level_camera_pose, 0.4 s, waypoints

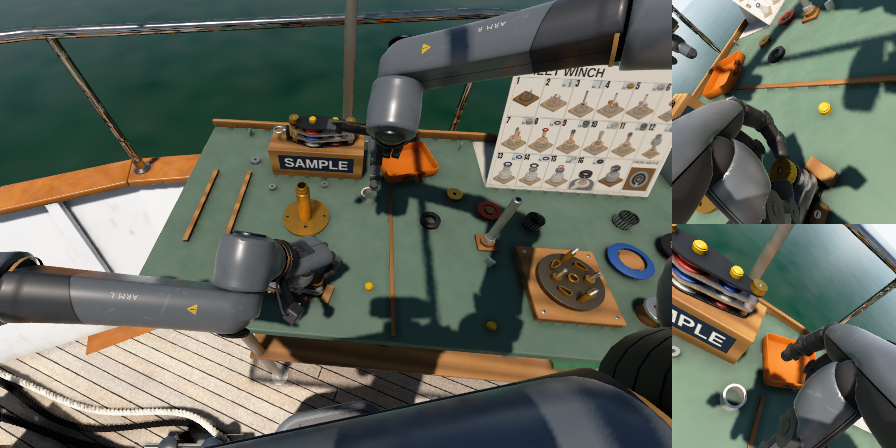R 92 446 482, 0 100 0, 26 0 97, 71, tips 17 -13 122, 29 105 124, 6 44 75, -13 40 67. L -40 550 262, -3 100 0, -70 -2 -71, 7, tips 16 -30 107, 26 -64 108, 6 -44 67, -13 -40 59. Base. Head -10 54. Camera 610, 0 81 59, 100 0 0
R523612370500600500526500597071t500500500i500500500m500500500r500500500 L490637316497600500430498429007t500500500i500500500m500500500r500500500 B500500500 E500500

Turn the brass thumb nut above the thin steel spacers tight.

R523611370500600500527500596071m500500501 L490637316498600501404499474008t500501500i500499500m500500501r500500501
